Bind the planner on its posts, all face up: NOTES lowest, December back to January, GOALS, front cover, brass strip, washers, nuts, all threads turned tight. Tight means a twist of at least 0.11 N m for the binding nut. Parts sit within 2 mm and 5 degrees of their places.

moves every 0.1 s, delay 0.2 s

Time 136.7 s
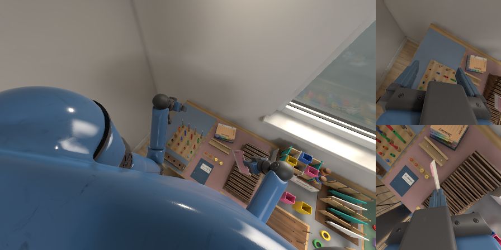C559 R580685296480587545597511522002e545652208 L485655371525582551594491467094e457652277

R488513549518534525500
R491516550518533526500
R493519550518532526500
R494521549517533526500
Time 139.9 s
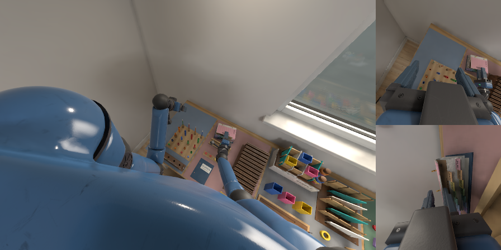C559 R574716355535524590491597477025e552649242 L485656371525582551594491467094e457652277

R493493479500499499540
R493489482499495497540
R493485488497491494540
R496482495495487490540
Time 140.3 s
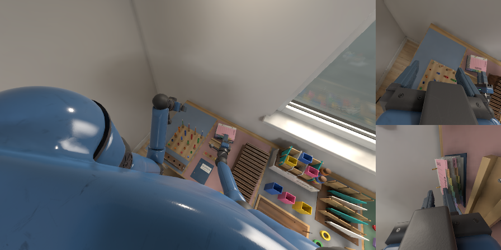C559 R571713348533525591494597476033e551652229 L485655371526582551594491467094e457652277

R498480502494483488540
R499479509492481486532
R501480514490480484500
R504480519488480482500
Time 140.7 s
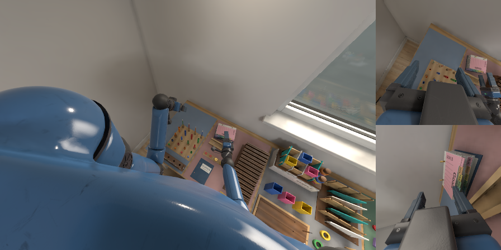C559 R570705348515530594517593468084e552653221 L485655371526582551594491467094e457652277

R505481522485479481500
R507482524483480480500
R509483525481481480500
R510483524479482480500
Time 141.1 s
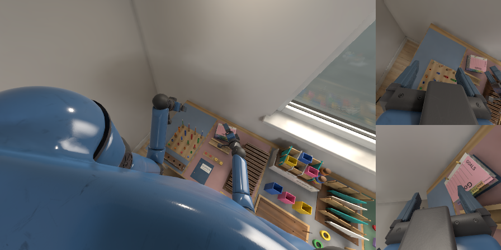C559 R572697357498549587553575460094e555652230 L485655371526582551594491467094e457652277

R510482522478484479500
R510481520477486480500
R509481518477488481500
R509481515479490483500
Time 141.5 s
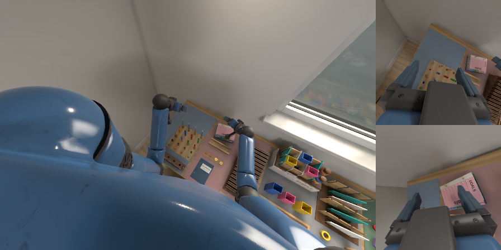C559 R577689367497576565581540457094e559645251 L485655371525582551594491467094e457652277

R508481512480492485500
R506483509483494487500
R504486506487496490500
R502492503493498494500
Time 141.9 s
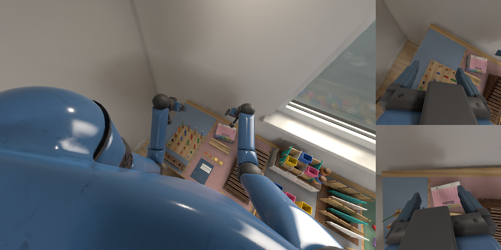C559 R581681373510591540592507462094e561634271 L485656371525582551594491467094e457652277

hold
hold
hold
hold
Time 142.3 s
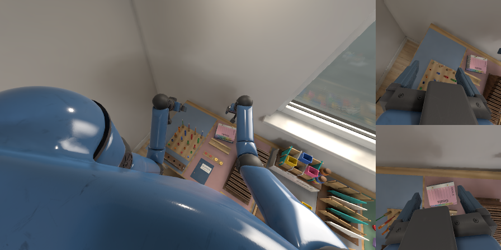C559 R581679374514593535593500463094e561631275 L485656371525582551594491467094e457652277

R500501500
R500504500e500504500 L500504500e500503500
R500509500e500510500 L500510500e500510500
R500515500e500516500 L500516499e500517500
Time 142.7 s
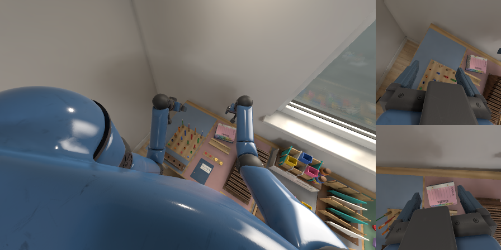C559 R582679374514593535593500463094e561630275 L485656371525582551594491467094e457651277

R500521500e500520500 L500521500e500520499
R500526500e500521499 L500525500e499521497
R500525500e500521499 L500525500e499521497
R500521499e500521500 L500522500e500521499
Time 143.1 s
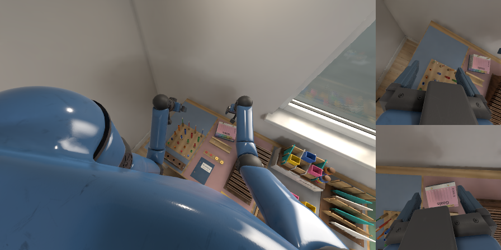C559 R581680374514593535593500463094e560631274 L485657371525582551594491467094e457652276

R500519499e500521500 L500519500e500520501
R500519500e500520500 L500518500e500520501
R500519500e500520500 L500519500e500520500
R500519500e500520500 L500519500e500520500
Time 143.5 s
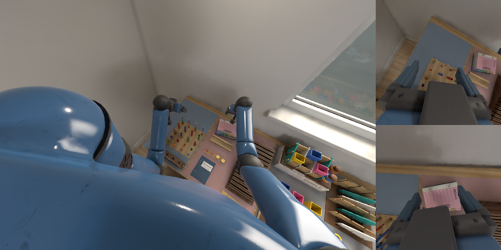C559 R582681374514593535593500463094e561631274 L485657371525582551594491467094e457652276

R500520500e500520500 L500519499e500520500
R500519500e500520500 L500519499e500520500
R500519500e500520500 L500520500e500520500
R500519500e500520500 L500519500e500520501
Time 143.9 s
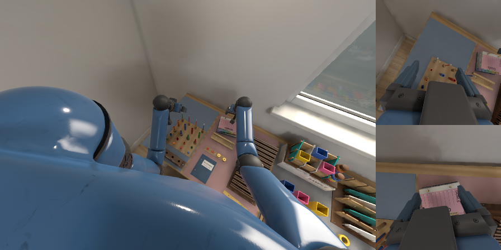C559 R582681374514593535593500463094e561631274 L485657371525582551594491467094e457652275

R500515499e500520500 L500515500e500520503
R500509500e500516500 L500509500e501515504
R500503500
hold
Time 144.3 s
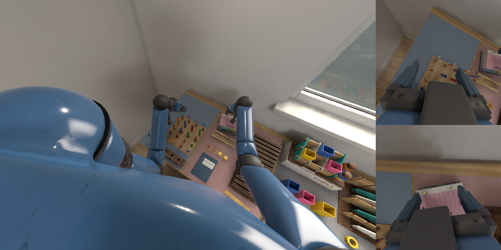C559 R582679374514593535593500463094e561631274 L485656371525582551594491467094e457652276

hold
hold
hold
R500506502
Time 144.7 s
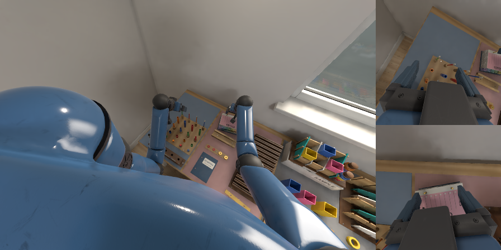C559 R582679374514593535593500463094e561631275 L485655371526582551594491467094e457652277

R500511503
R501511503500499500500
R501509503
R501507503
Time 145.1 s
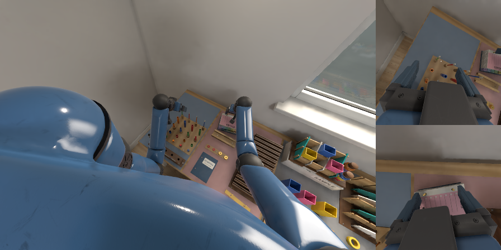C559 R582682375514593535593500464094e561630275 L485656371525582551594491467094e457652277

R501507502
R501505501
R500502501500500500481
hold
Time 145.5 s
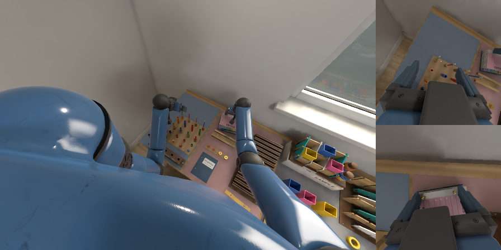C559 R582685376514593535593500464094e561629276 L485656371525582551594491467094e457652277

R500500500
hold
hold
hold
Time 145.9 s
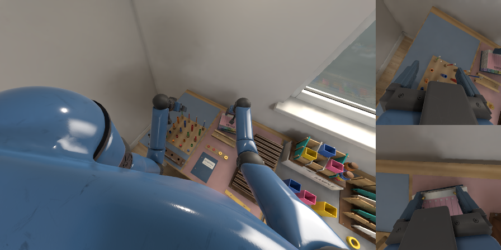C559 R582686376514593535593500464084e561629277 L485656371525582551594491467094e457652277

hold
R500500503500498500500
R500500506500495500500
R498500510500489500500
R496500512501483500500
R492500513501477500500
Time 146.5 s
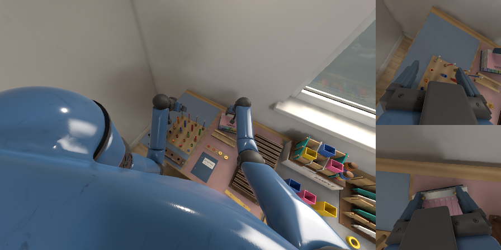C559 R582686378511593536596500472084e562627279 L485656372525582551594491467094e457652277

R489500512500472500500
R485500508500468500500
R483500503500466500500
R482500499500466500500
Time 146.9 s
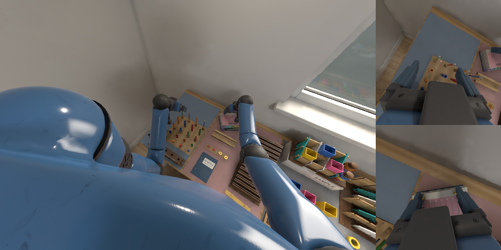C559 R578686383496593537599500511084e564622283 L485656371525582551594491467094e457652277

R482500494500466500500
R481500490500467500500
R482500487500470500500
R484500487500474500500
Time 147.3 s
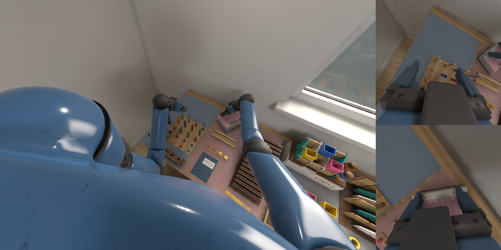C559 R569686381479593531582500557084e566618286 L485656371525582551594491467094e457652277

R487500487500479500500
R491500489500486499500
R494500492500491499500
hold
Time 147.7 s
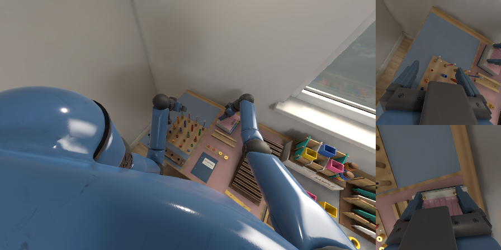C559 R563685376470593523562500579084e565619285 L485656371525582551594491467094e457652276

R500500498
hold
hold
R501500499500500500510 L505502490500506503476
L511506480500513507500
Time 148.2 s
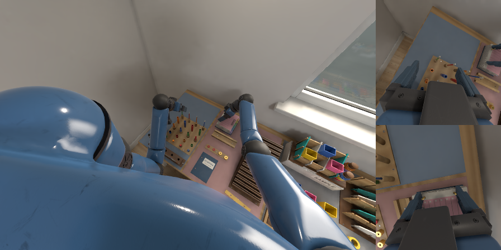C559 R563686375469593522559500581084e565619285 L485656371525582551594491467094e457652276

R502497498 L517509472499518509500
R503493497 L520511466499522511500
R504489497 L522513461499526512500
R504487496500500499476 L523514458498529513500
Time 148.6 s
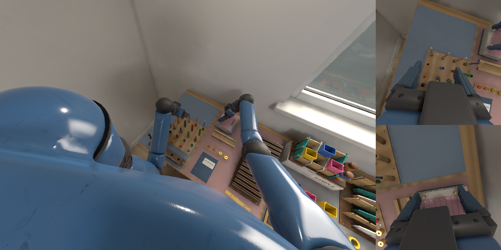C559 R563684375469593522558500581094e565620284 L491659360526586544583503444070e456653270

R502489489499500499500 L523515456498531513500
R498493481498499499500 L523516454498533513500
R495496473497499498500 L523517453498534512500
R493497467497499496500 L522518453498535512500
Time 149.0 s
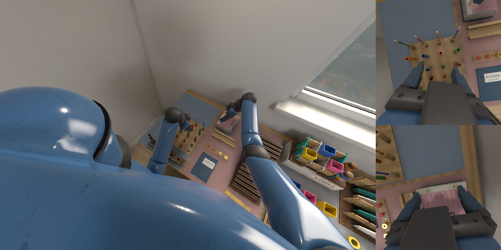C559 R563680368471594520558501582073e565625279 L503667338525593528540516410070e454653262

R492500461497500495500 L519518453498535511500
R490502456497500495500 L517519454498534511500
R488503452497500495500 L514520457497533511500
R487505450497501495500 L511521461496531510500
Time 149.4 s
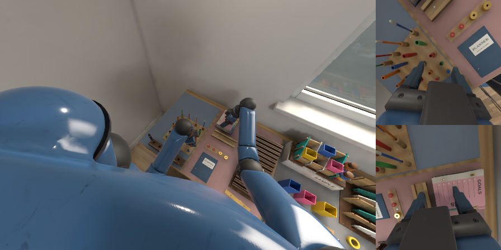C559 R560679353477596516558500582070e560637266 L509674320520597516493517402070e449653258

R486506449497501495500 L506522466496527509500
R485507447497501494500 L501523472496522509500
R485508445497501494500 L495523480495516510500
R485509445497501495500 L491522487496510509500
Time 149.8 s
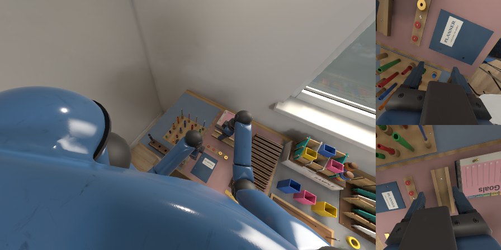C559 R554682331485598513559498581070e554647247 L512684304509600504451508413070e445652258

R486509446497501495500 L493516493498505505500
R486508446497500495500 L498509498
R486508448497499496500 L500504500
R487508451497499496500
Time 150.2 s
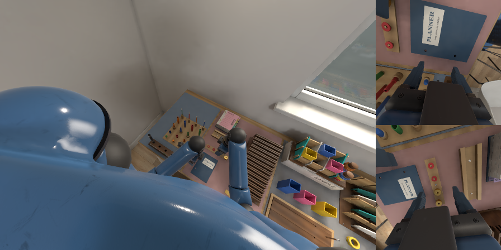C559 R547685307493599509560496580070e551652226 L509692301500600500442500418070e445652258

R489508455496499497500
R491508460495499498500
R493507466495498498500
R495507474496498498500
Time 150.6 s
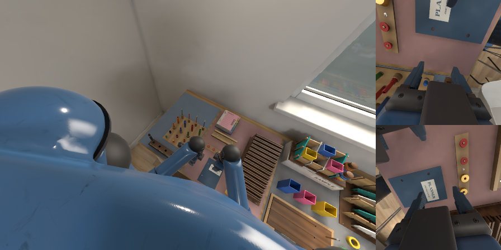C559 R542689287498600504558498581070e552653209 L509692301500600500443501418070e445652258

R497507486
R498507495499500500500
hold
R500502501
